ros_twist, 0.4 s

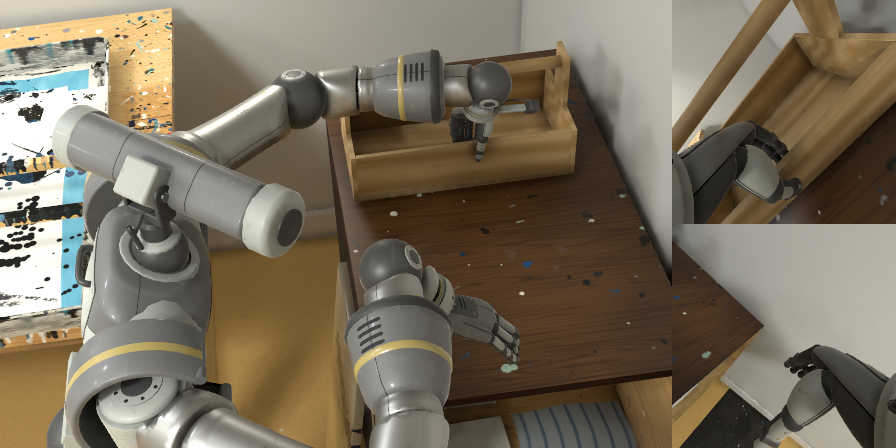R 565 -98 234, 0 0 -100, 100 0 0, 81, tips 13 -10 103, 18 89 104, 3 90 105, -11 90 102, -24 88 86. L 694 483 81, -10 -14 -98, -2 -99 14, 24, tips 13 -21 105, 18 -58 105, 4 -58 105, -10 -57 102, -23 -59 92. Camera 376 -1025 1335, 3 74 -68, 99 -11 -8

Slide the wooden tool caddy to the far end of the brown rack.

right_twist: {linear: {x: 0.000, y: 0.000, z: 0.000}, angular: {x: 0.00, y: 0.00, z: 0.00}}
right_gripper: {position: 0.081}
right_thumb: {thumb_x: 0.000, thumb_y: 0.000, thumb_z: 0.000}
right_index: {index_x: 0.000, index_y: 0.000, index_z: 0.000}
right_middle: {middle_x: 0.000, middle_y: 0.000, middle_z: 0.000}
right_ring: {ring_x: 0.000, ring_y: 0.000, ring_z: 0.000}
right_little: {little_x: 0.000, little_y: 0.000, little_z: 0.000}
left_twist: {linear: {x: 0.001, y: 0.000, z: -0.003}, angular: {x: 0.00, y: 0.00, z: 0.00}}
left_gripper: {position: 0.010}
left_thumb: {thumb_x: 0.000, thumb_y: -0.014, thumb_z: 0.001}
left_index: {index_x: 0.000, index_y: 0.016, index_z: 0.000}
left_middle: {middle_x: 0.000, middle_y: 0.019, middle_z: 0.000}
left_ring: {ring_x: 0.000, ring_y: 0.019, ring_z: 0.000}
left_little: {little_x: 0.000, little_y: 0.019, little_z: 0.000}
